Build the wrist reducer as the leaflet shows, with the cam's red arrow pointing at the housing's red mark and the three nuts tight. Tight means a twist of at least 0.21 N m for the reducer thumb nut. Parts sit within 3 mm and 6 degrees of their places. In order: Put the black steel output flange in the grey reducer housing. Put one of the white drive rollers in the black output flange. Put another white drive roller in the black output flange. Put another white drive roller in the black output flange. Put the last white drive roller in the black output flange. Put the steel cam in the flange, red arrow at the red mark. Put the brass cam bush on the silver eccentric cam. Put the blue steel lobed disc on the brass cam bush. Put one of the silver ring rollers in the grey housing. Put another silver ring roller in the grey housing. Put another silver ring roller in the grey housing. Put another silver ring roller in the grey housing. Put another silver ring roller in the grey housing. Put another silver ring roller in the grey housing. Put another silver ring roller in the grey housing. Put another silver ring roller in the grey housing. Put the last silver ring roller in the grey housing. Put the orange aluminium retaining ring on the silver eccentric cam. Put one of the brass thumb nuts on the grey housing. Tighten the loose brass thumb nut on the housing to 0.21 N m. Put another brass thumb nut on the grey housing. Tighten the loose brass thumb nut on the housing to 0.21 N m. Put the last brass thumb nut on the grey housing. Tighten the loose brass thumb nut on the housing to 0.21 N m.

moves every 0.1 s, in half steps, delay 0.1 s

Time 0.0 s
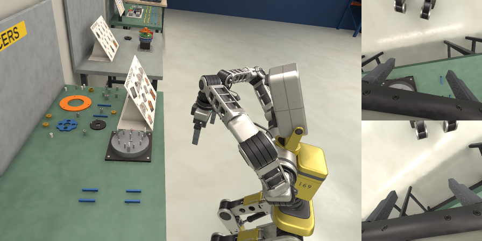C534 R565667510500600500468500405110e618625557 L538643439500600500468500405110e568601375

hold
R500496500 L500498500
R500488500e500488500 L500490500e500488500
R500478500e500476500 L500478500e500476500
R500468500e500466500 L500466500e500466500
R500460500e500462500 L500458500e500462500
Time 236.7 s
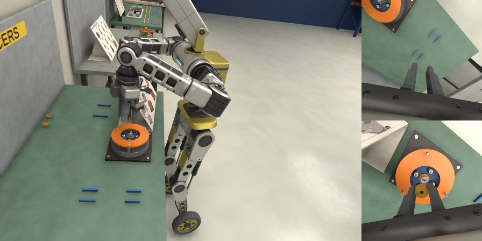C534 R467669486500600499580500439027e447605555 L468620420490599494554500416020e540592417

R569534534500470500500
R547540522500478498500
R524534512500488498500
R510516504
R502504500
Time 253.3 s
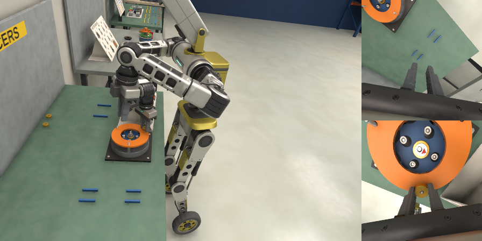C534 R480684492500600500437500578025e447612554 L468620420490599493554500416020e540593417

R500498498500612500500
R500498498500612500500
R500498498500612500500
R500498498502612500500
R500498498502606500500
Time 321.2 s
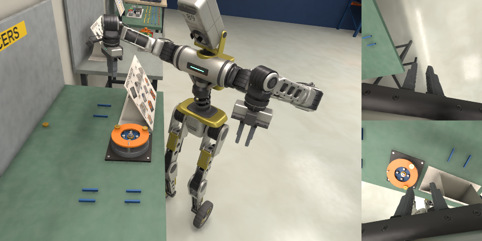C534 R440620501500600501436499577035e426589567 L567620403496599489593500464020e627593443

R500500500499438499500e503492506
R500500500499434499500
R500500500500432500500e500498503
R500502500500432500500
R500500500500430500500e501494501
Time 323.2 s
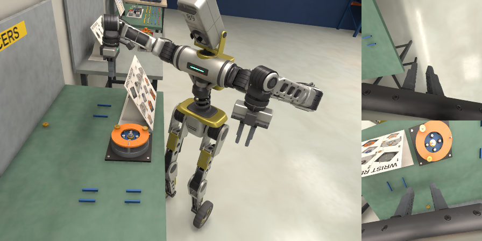C534 R440620501499600500509500400035e428586569 L567620403496599489593500464020e627593443

R500500500500448500500e501496501
R500500500500452500500
R500500500500456500500
R500500500500460500500e501498501
R500500500500462500500
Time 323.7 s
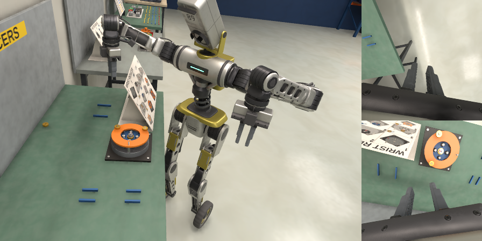C534 R440620501500600500553500415035e428586569 L567620403496599489593500464020e627593443

R500500500500466500500
R500500500500472500500e501496501
R499500501500476500500
R500500500500480500500
R500500500501486499500
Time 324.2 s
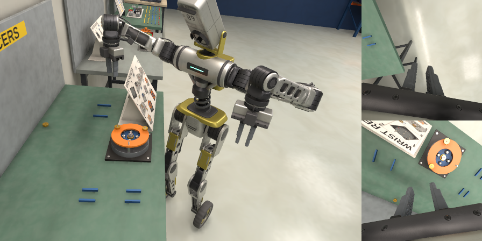C534 R440620501500600500574500433035e428585569 L567620403496599489593500464020e627593443

R500500500500490500500
R500500500500494500500
hold
hold
R492500489501510499509
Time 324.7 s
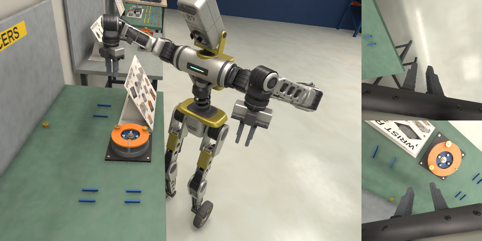C534 R440620501500600500578500438035e428585569 L567620403496599489593500464020e627593443

R485500479500522497500
R478502471501532496500e504488479
R473502470503536497500
R473504470503538497500
R473508473503538497500
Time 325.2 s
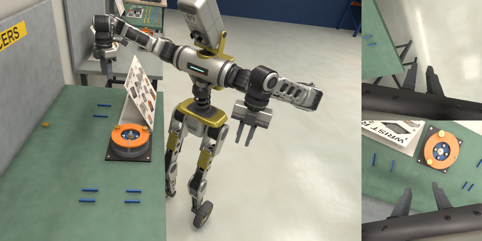C534 R435620495503600502561499421044e429583564 L567620403496599489593500464020e627593443

R473508476501538496500
R473510476501538496500
R473514478501538496500
R473516481501538496500
R473518484501538496500
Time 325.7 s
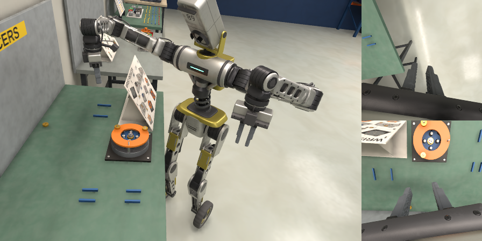C534 R428623488508600502529499404044e429584558 L567620403496599489593500464020e627593443

R473520487499536496500
R475524488497536497500
R473526490497538497500
R472528494497538494500e496508504
R472530497497538494500
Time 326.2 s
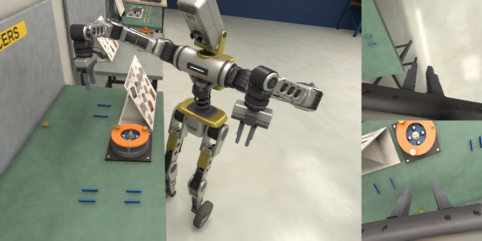C534 R421629485512599497494498400044e428587556 L567620403496599489593500464020e627593443

R473530498499538496500
R473532498499538496500
R472534500497538494500
R472534500496536496500
R472534500497536497500
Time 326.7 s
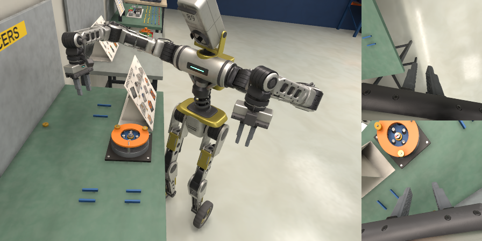C534 R413638485515598490459497409044e427590558 L567620403496599489593500464020e627593443

R472534500499538496500
R472534500499538496500
R473534501499538496500
R472534500497538494500
R472534500497538494500
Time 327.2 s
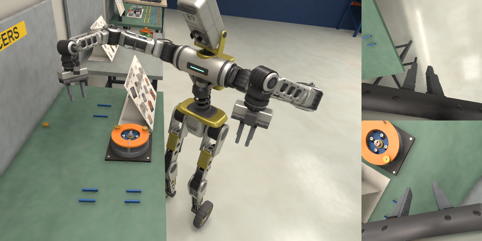C534 R406647484515598484430499428044e425595560 L567620403496599489593500464020e627593443

R470534501497536497500
R470534501497536497500e499506507
R472534500496538499500
R470532498494538500500
R469534500494538500500
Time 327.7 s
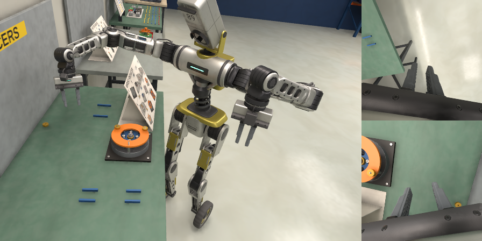C534 R398656484511597476410499457044e425598562 L567620403496599489593500464020e627593443

R467534501496538501500
R469534500496538501500
R470534501494536500500
R469534502493536501500
R467532501494538503500
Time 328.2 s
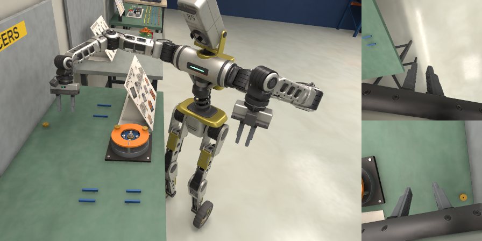C534 R389666485501595469400498491044e424602563 L567620403496599489593500464020e627593443

R469534500496538501500
R469534500494538500500
R469534502494538500500
R469532502496538501500
R470534501496536501500
